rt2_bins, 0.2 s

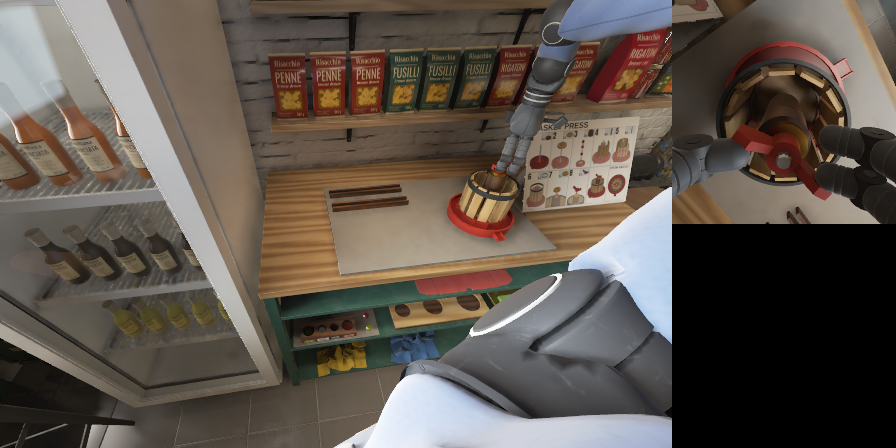R 415 -864 219, 0 0 -100, -46 89 -1, 48, tips 0 -36 159, 15 34 160, -15 35 160. Base. Camera 121 -57 639, 60 -41 -68, -57 -82 0

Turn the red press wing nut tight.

0 127 129 127 129 129 84 178 128 129 128 128 128 128 128 128 128 128 128 128
